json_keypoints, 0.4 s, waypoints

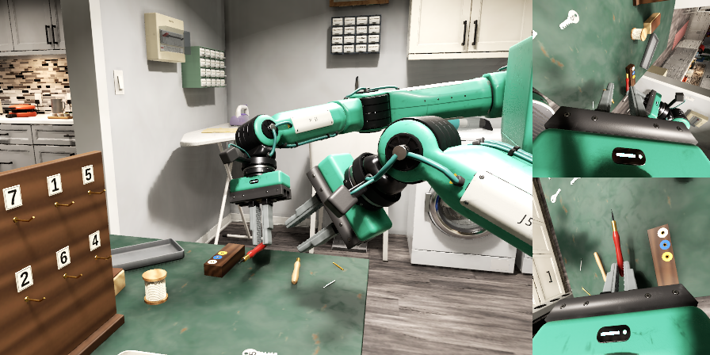R 573 293 58, -22 43 -87, 97 1 -24, 10. L 450 438 135, 73 -24 -64, 58 -28 76, 28. Camera 279 975 339, 38 -90 -21, -92 -38 -1
{"right": {"points": [598.9, 241.2, 162.8, 558.2, 293.1, 61.5, 587.3, 293.3, 54.3]}, "left": {"points": [363.1, 466.3, 212.2, 464.3, 430.8, 153.2, 436.3, 444.4, 116.6]}}

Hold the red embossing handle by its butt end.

{"right": {"points": [608.9, 234.0, 163.3, 559.4, 298.6, 74.6, 576.8, 295.9, 65.1]}, "left": {"points": [438.7, 442.7, 213.9, 538.3, 408.0, 153.0, 513.9, 419.8, 120.9]}}
